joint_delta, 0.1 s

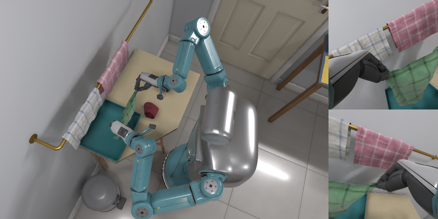R joints 149 42 -111 138 68 -89 138, 472 -168 1141, 47 19 -86, 75 -61 27, 0, tips 14 41 125, 21 51 126, 3 47 126. L joints 79 24 -41 121 44 -91 60, 523 34 1138, 26 -40 -88, -91 19 -36, 0, tips 15 -40 125, 22 -50 126, 4 -48 126. Torso joints 258. Base. Camera 362 396 2213, -3 -41 -91, -98 -14 10

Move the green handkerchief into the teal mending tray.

R484521504511480507553501t502513495i499490496m501496498 L498499498498497503499500t501486495i498510496m500505497 B500500500
